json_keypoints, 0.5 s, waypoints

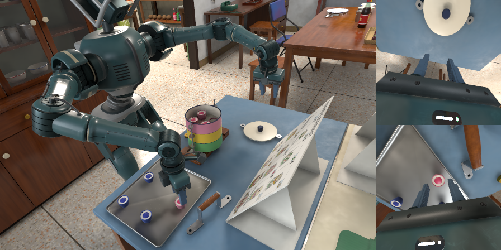R 530 -253 63, 0 0 -100, 90 -43 0, 47. L 582 312 163, 0 26 -97, -100 -1 0, 44. Base. Camera 899 -582 667, -55 61 -57, 79 61 -11
{"right": {"points": [529.3, -253.2, 182.5, 499.4, -239.0, 62.5, 559.6, -267.5, 62.6]}, "left": {"points": [582.1, 281.1, 278.9, 550.0, 311.6, 162.8, 614.2, 312.0, 162.9]}, "base": [0.0, 0.0, 0.000]}

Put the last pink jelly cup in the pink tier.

{"right": {"points": [528.6, -253.2, 153.3, 499.0, -239.1, 33.1, 559.3, -267.2, 33.4]}, "base": [0.1, 0.0, 0.000]}
